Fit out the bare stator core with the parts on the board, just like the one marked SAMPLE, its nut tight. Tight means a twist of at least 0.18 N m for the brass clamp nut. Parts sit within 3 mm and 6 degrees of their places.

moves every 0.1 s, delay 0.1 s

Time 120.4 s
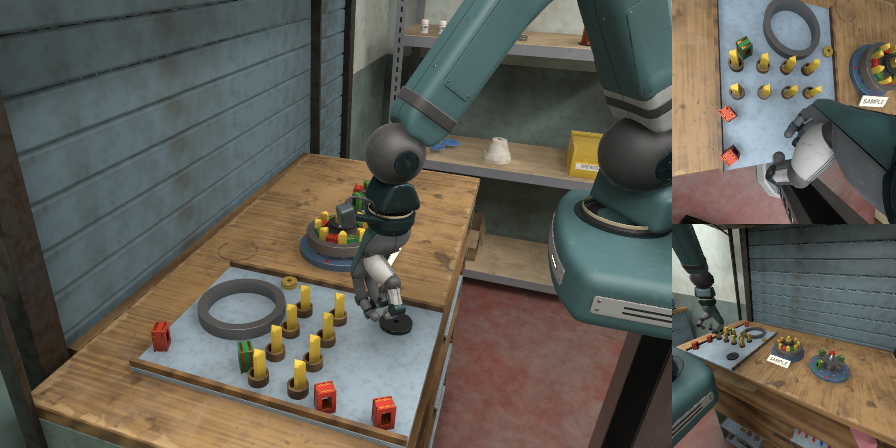C526 R520609398526580446464560572016t517525606i517569608m506543575e575482428

R500508452500508499500
R499513471500505500500
R499516488
R499511498
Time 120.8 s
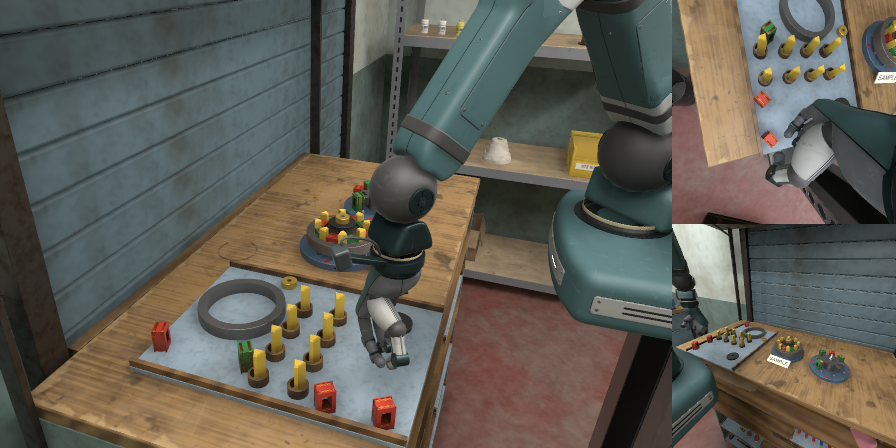C526 R521613381521580444473560575016t517525606i517569608m506543575e572486418

hold
hold
hold
Rt500510505
hold
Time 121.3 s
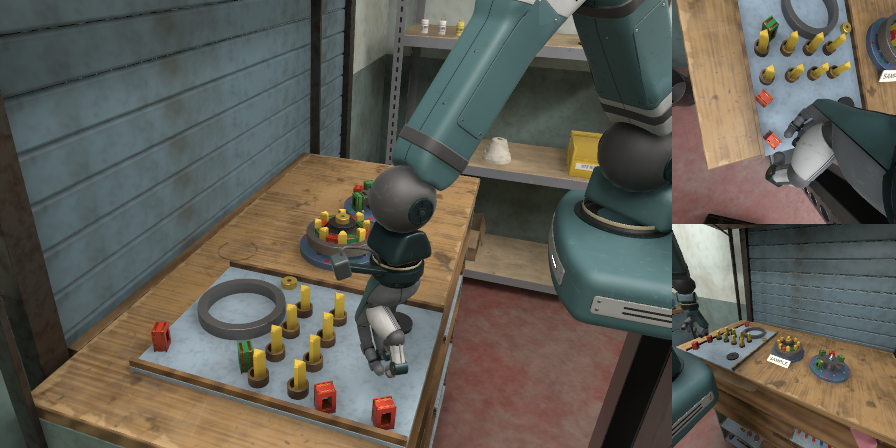C526 R520615381521580444472560575016t517525606i517569608m506543575e571487417

hold
Rt500502504
Rt500499504
Rt500498504
Rt500498504
Rt499498504
Rt499498504
Rt499497503
Rt499497503
Rt499497503
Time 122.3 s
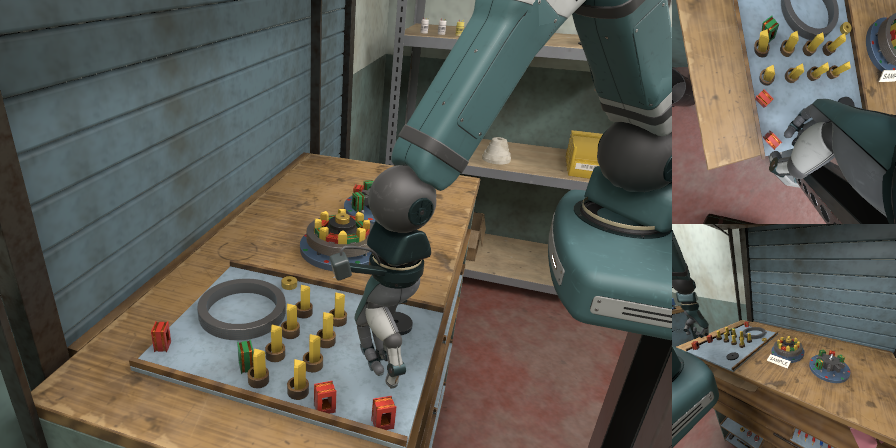C526 R520615381521580444472560575012t516530620i517569608m506543575e571487417

R500502500t500498502
R501510499
R501518498500501500500t500499500
R501523499
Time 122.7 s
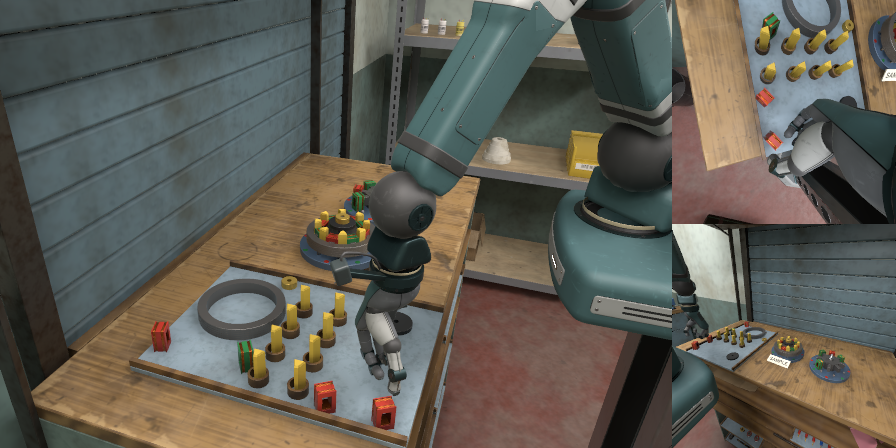C526 R521618381521580444472560575014t516527622i517569608m506543575e570488417

R500522499t500498501
R501516498
R502509497t500499501
R501503498t500501500
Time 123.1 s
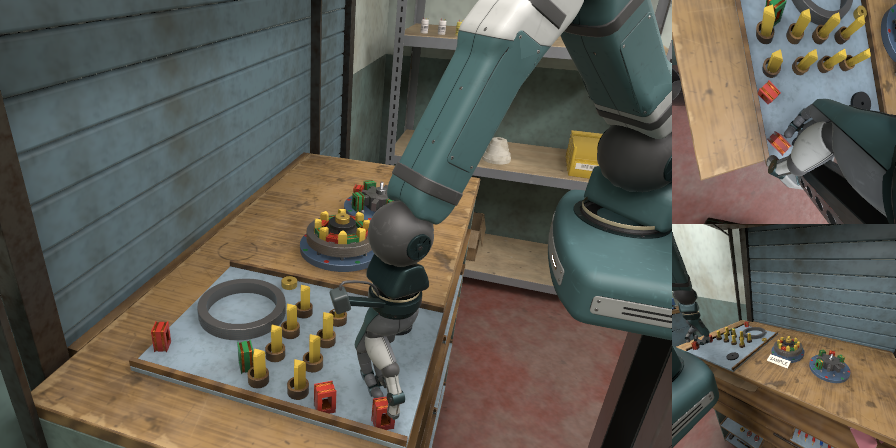C526 R521626380521580444473560575016t516525623i517569608m506543575e565493413

Rt499500500
R500500500
Rt500499500
Rt500484501
Rt500500501
Rt501520499
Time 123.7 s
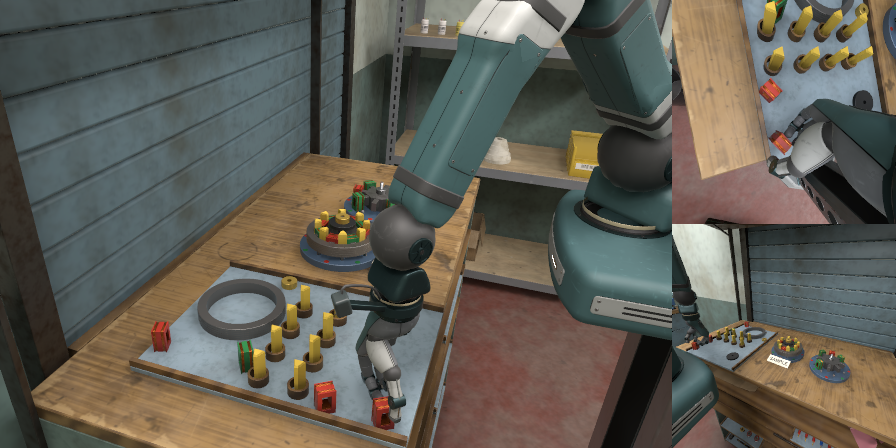C526 R521626379520580443473560575018t515523623i517569608m506543575e564493413

hold
hold
Rt500507500
Rt500507498
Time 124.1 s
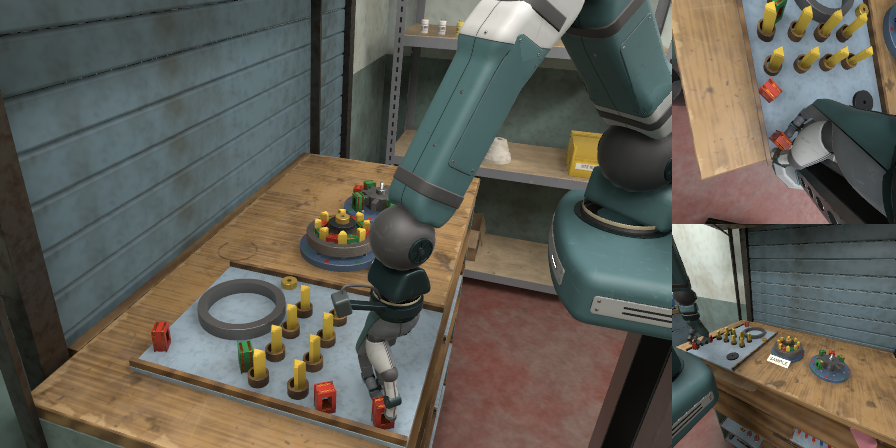C526 R521626379520580443473560575002t516540623i517569608m506543575e564493413

Rt500507497
Rt501504498
hold
Ri500498499
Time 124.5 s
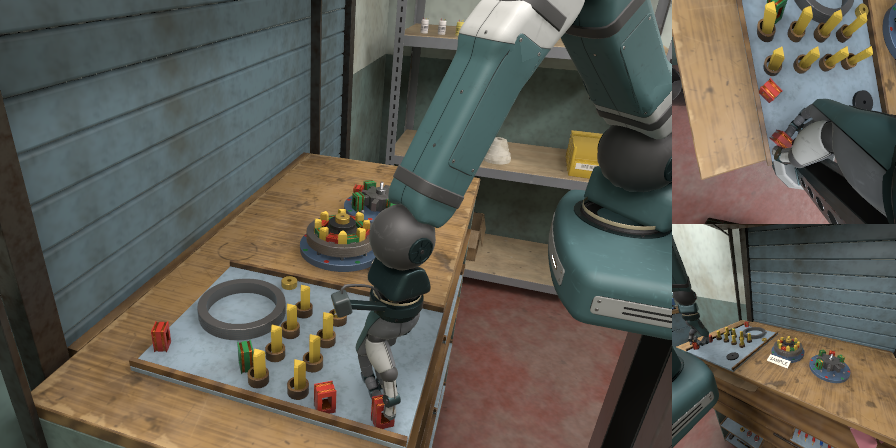C526 R521626379520580443473560575000t515542622i517570608m506543575e564493413

hold
hold
R500495500
R500489500
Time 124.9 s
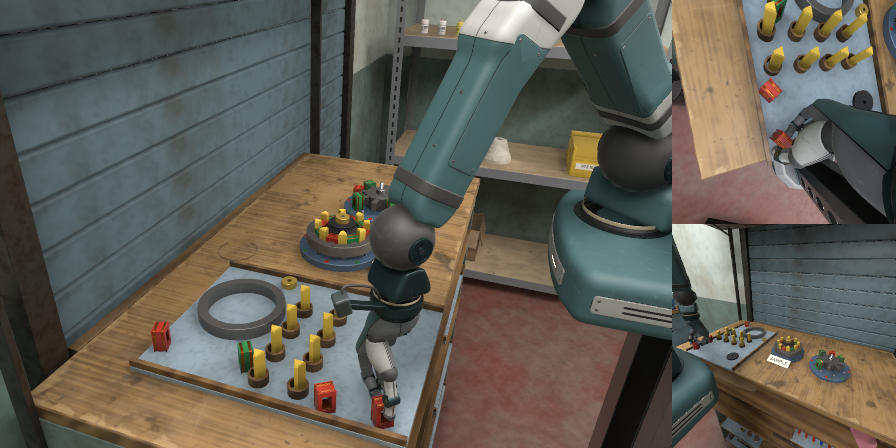C526 R521626379520580443473560575000t516542623i517570608m506543575e564493413

R500477500
R500465502
R502457509500503500500
R504456521500508500500
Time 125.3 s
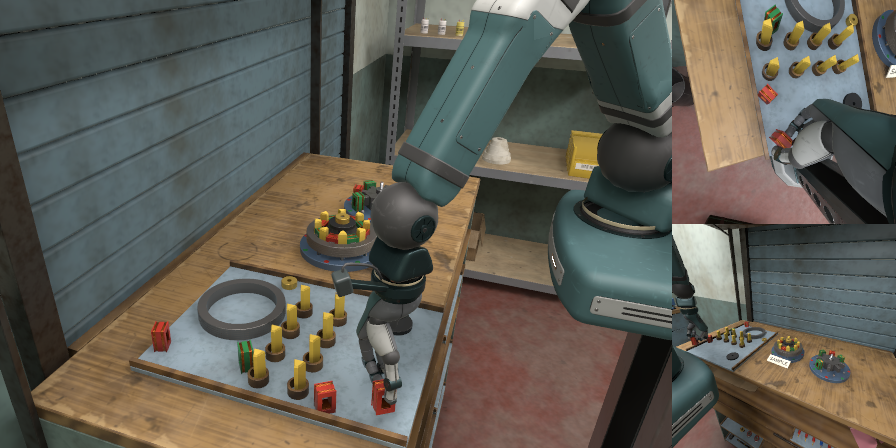C526 R521617379520580443473560575000t516542623i517570608m506543575e570488416

R507471541500516499500
R510489559501522499500
R512499568500525499500
R512500569500526499500
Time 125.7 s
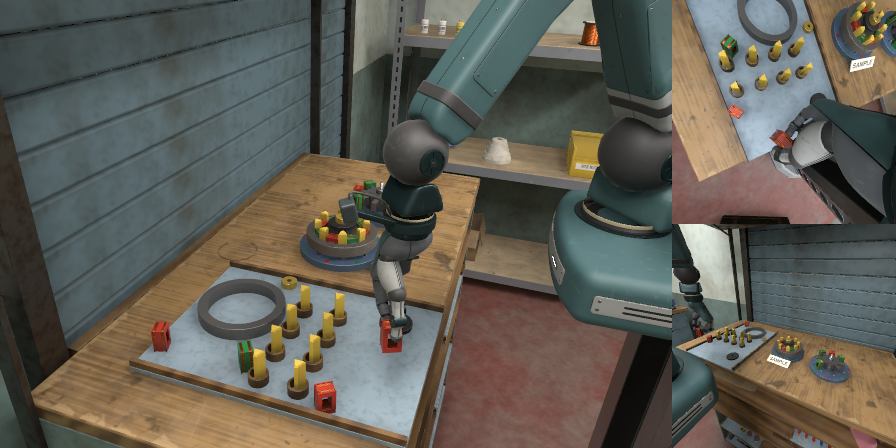C526 R523605395508580440490560579000t516542623i517570608m506543575e581480427

R512500568500526499500
R512501569500526498500
R512501569500526498500
R512501568500526499500
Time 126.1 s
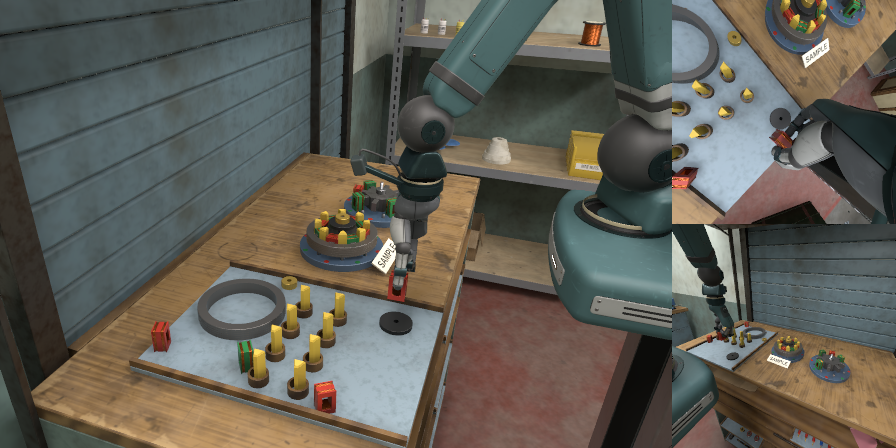C526 R527604425486580442521560577000t516542623i517570608m506543575e587476438

R512501568500526499500
R512501568500526499500
R512501567500526499500
R512501568500527500500
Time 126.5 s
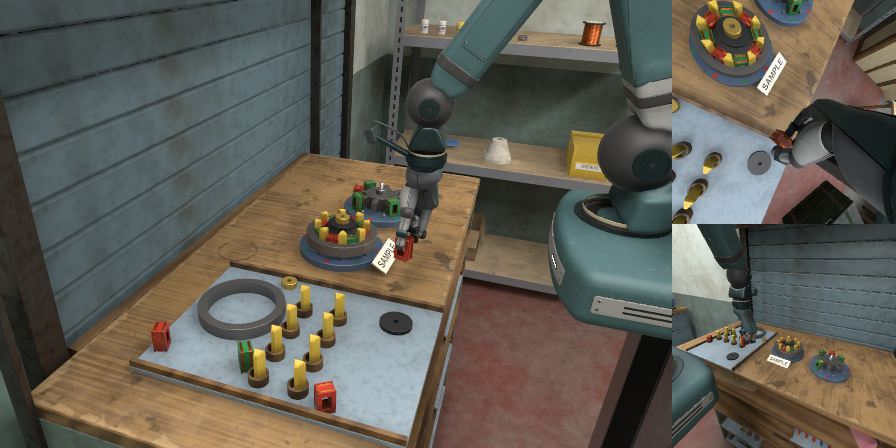C526 R531605455467580451549559564000t516542623i517570608m506543575e591476446

R511501568500527500500
R511500568500526499500
R511500568500526499500
R510501568500526500500
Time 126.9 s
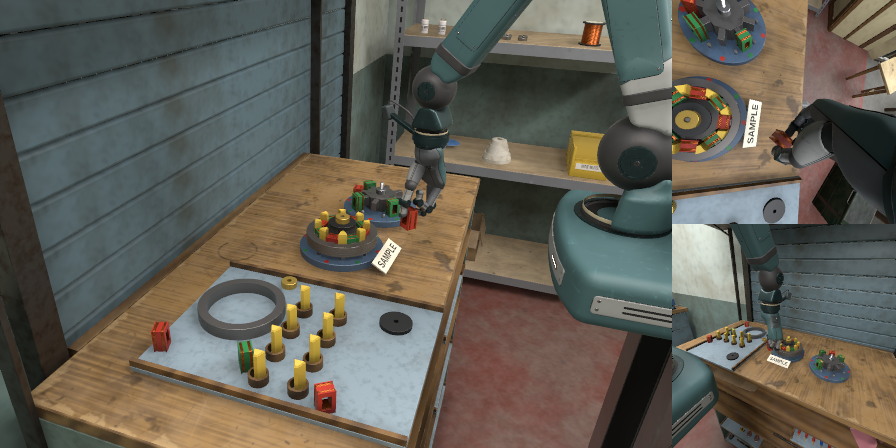C526 R536604485452581466570559541000t516542623i517570608m506543575e590477456

R510501569500527500500
R511501569500527499500
R511501569500526499500
R510503567501526499500
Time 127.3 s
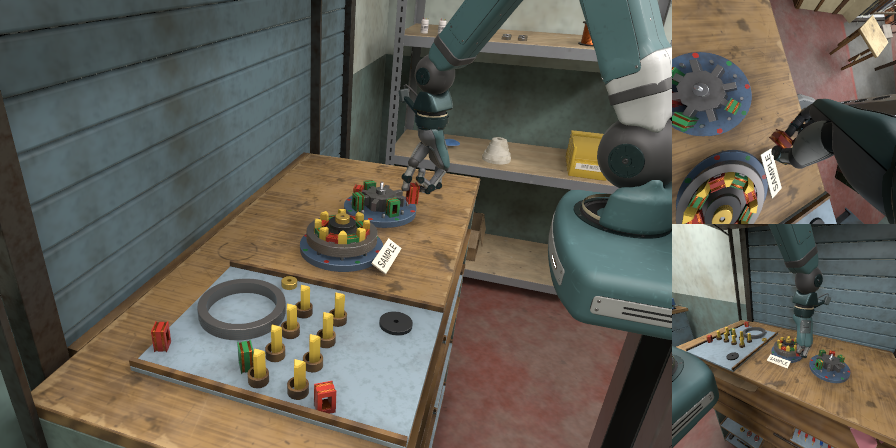C526 R540604515444581486581558511000t516542623i517570608m506543575e588481469

R508512558501523500500
R506523544501517500500
R503530525500510500500
R501532509
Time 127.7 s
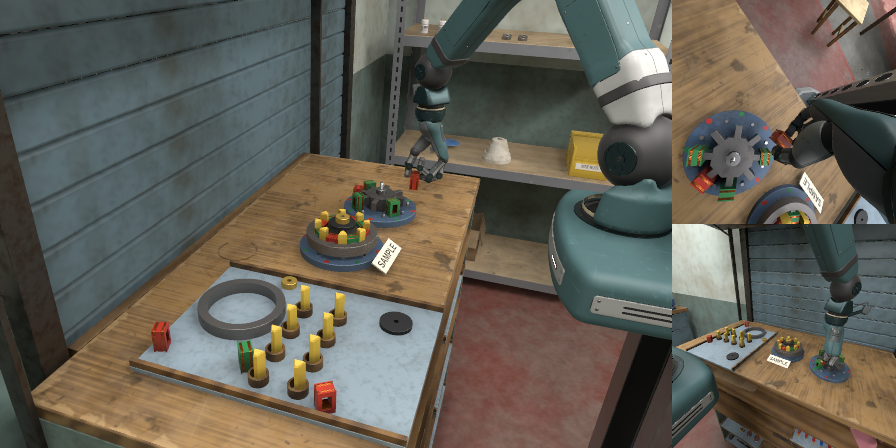C526 R544609540443582505581557486000t516542623i517570608m506543575e585489483

R500527501
R500520500
R500511500
hold
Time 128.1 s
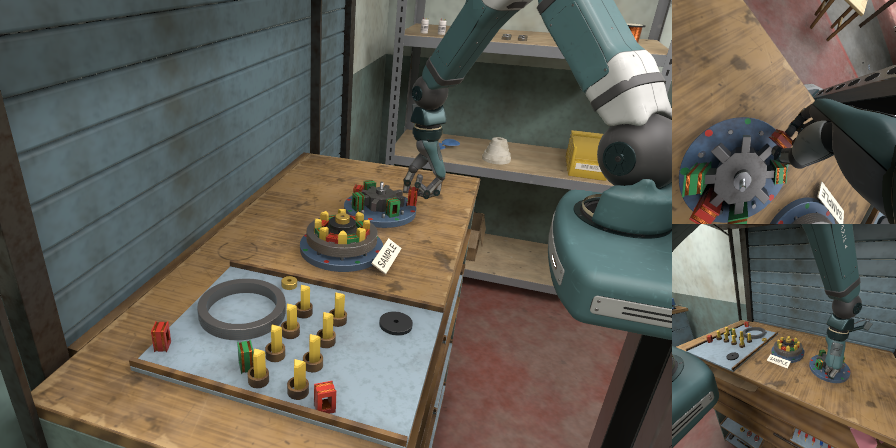C526 R544621542443582507581557483000t516542623i517570608m506543575e582495490

hold
hold
hold
R498502500501503500500
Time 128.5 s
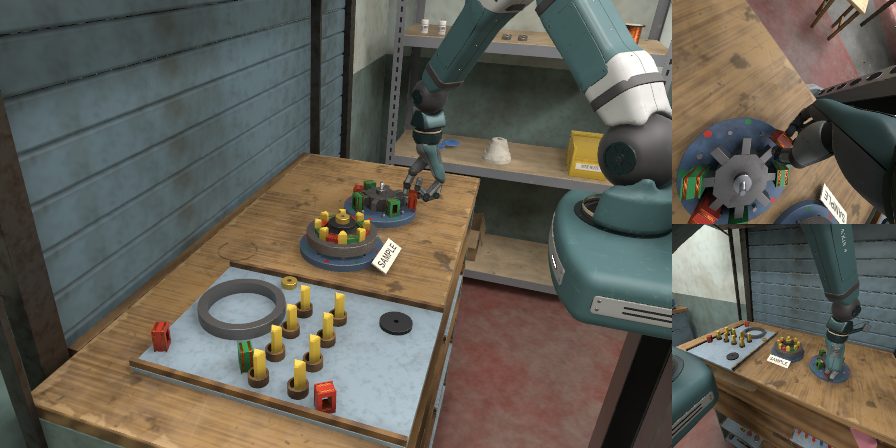C526 R545621542443582507580557483000t516542623i517570608m506543575e582496490

R496504500501506500500
R494504500501507500500
R494503500501505500500
R495501501501503500500
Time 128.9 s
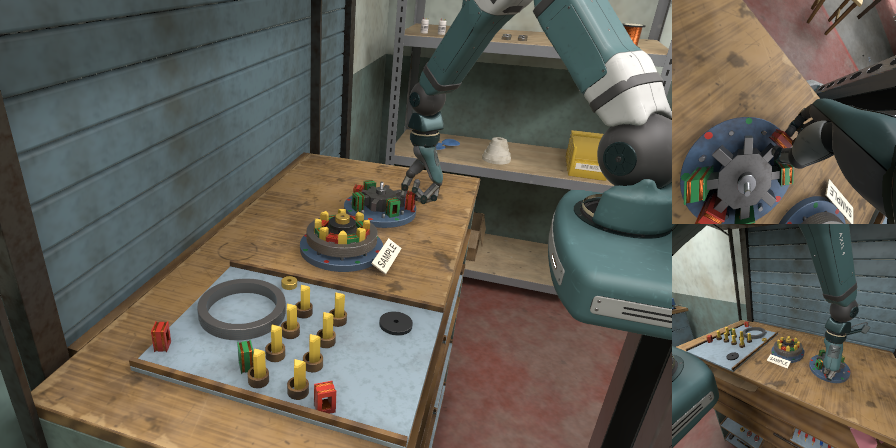C526 R543623542444582512579557478000t516542623i517570608m506543575e581497490

R495501501500501500500t508502500
R495501502t513501499
R495501502t513501499
Rt511502499i500499500
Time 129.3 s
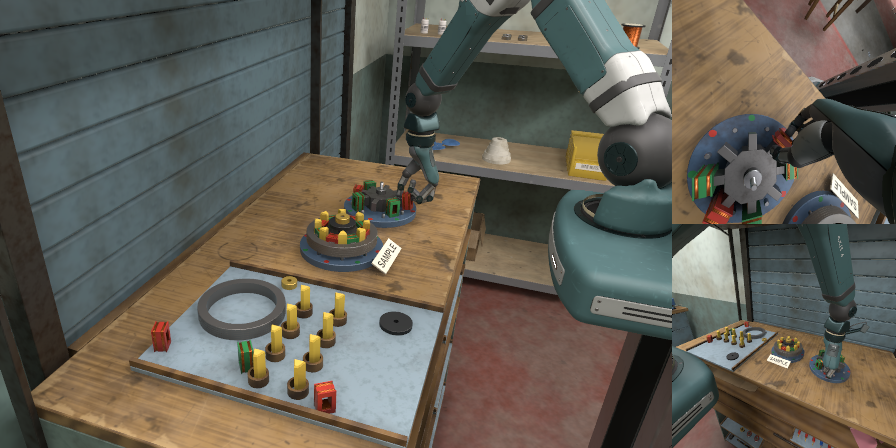C526 R541623543444582513578557476001t521541623i517570607m506543575e580497490

Rt505502499
Rt499502500
Rt491502500
Rt497490502
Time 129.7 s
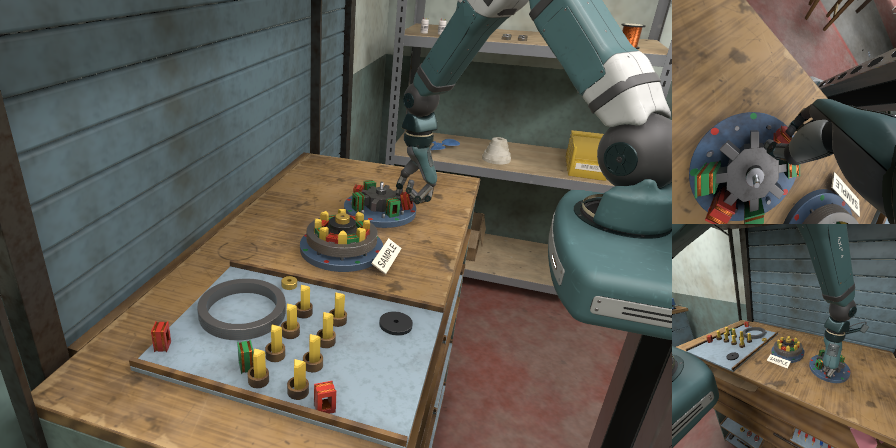C526 R540623543444582513578557476000t530541622i517569607m506543575e579498491

Rt497482500
Rt498483499
Rt497482499
Rt496480499
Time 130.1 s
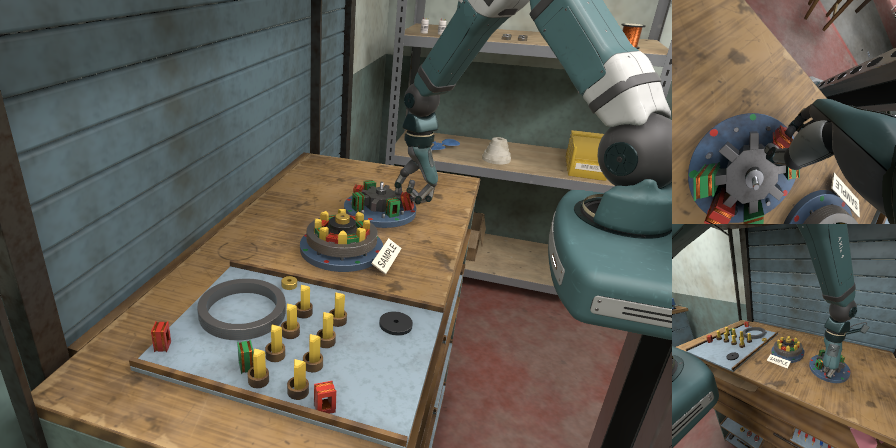C526 R541623543444582513578557476009t526532622i517569608m506543575e579498491

Rt497492501
Rt498499502
Rt498508501
Rt496509500
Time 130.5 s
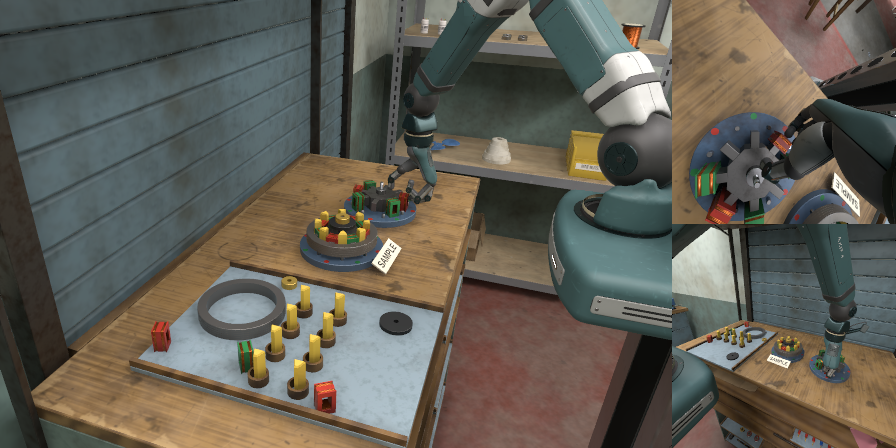C526 R540623543444582513578557476024t523517622i517569607m506543575e579498491

Rt495507500
Rt495501500
hold
Rt498499500
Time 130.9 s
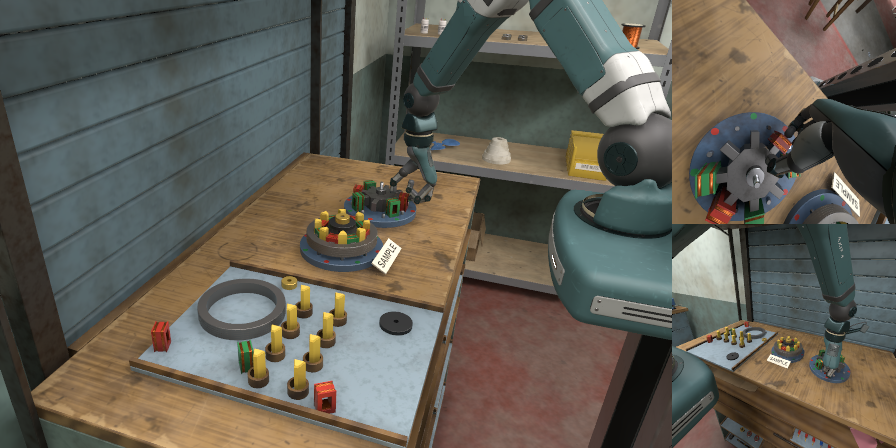C526 R540623543444582513578557476015t518526623i517569607m506543575e579498491

R500498500t499496498
R501491500t500495490
R501481498t500494484
R499469491500497500500t500496486
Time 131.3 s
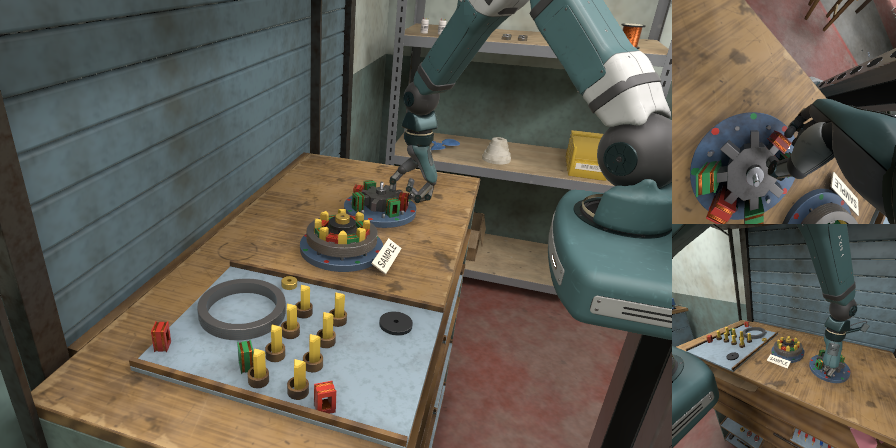C526 R540622543444582513578557476018t516523621i517569607m506543575e580497490

R496464481500492500500t500500491
R490475462500484500500t500503497
R484490445500477501500t501507498i501497499m500500499
R482498437500473501500t501504500i500500501
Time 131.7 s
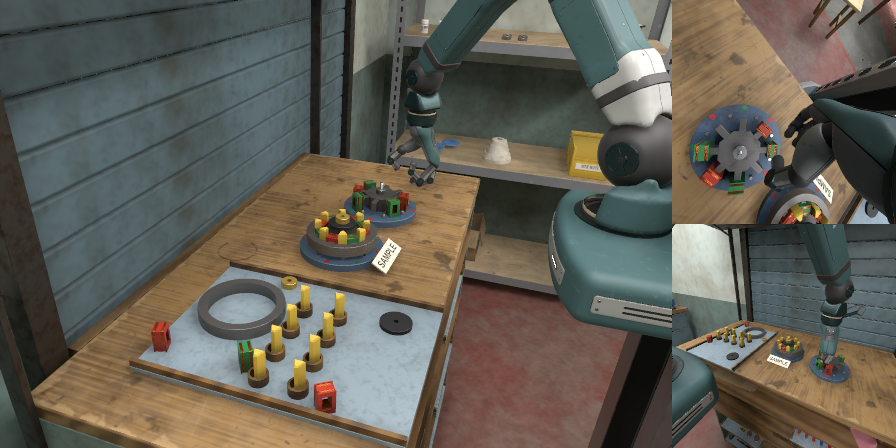C526 R538609534442581506580558486020t517521606i517569607m506543575e583488480

R482500435500472500500i500497499
R483500435499472500500t500500501i499502501
R482500435500473500500i500501500m500500501
R482500435500473500500
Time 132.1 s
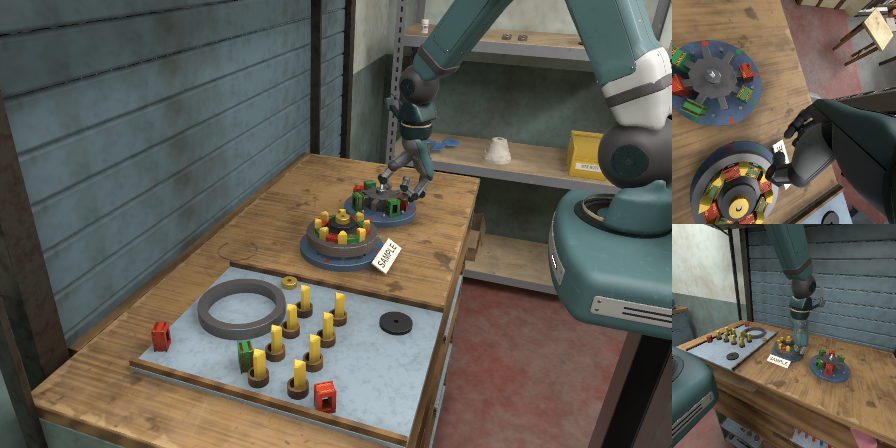C526 R531609506444581484579559518015t517525606i517567607m506543574e582483467

R482500435500472500500
R482501436500472500500
R482501436500472501500
R482500436500472501500
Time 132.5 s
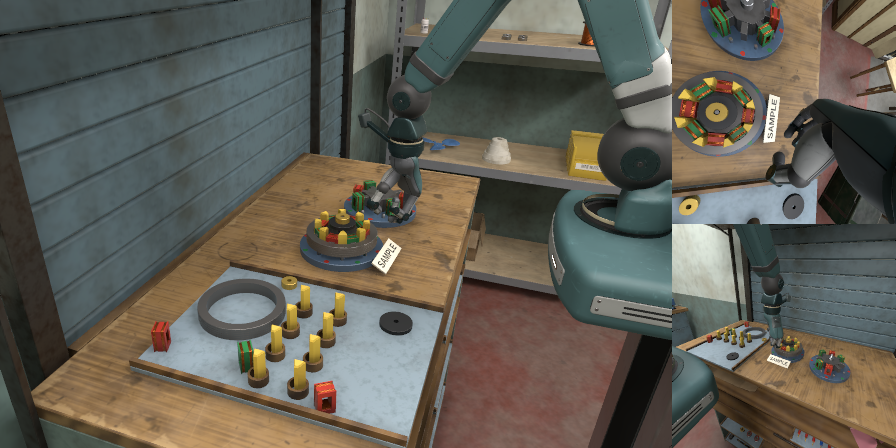C526 R523609477454581463565559547016t517525607i517569608m506543575e581480456

R481500435500472500500
R481500435500472500500
R481500436500472501500
R481500436500472501500
